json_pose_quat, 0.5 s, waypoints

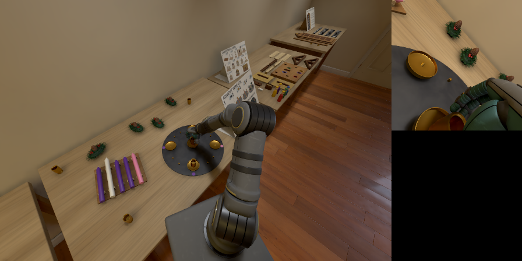R 525 -56 84, 0 0 -100, 91 42 0, 38, tips 13 14 104, 18 65 106, 3 65 106. Base. Head -22 48. Camera 13 129 766, 62 -25 -74, -37 -93 0
{"arm": {"position": [0.525, -0.056, 0.084], "rotation": [0.002, -0.540, -0.841, 0.001], "gripper": 0.038, "thumb": [0.013, 0.014, 0.104], "index": [0.018, 0.065, 0.106], "middle": [0.003, 0.065, 0.106]}, "base": [0.000, 0.000, 0.000], "head": [-0.383, 0.837]}

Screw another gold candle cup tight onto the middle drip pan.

{"arm": {"position": [0.525, -0.058, 0.084], "rotation": [0.000, 0.045, -0.999, -0.002], "index": [0.017, 0.065, 0.105]}}
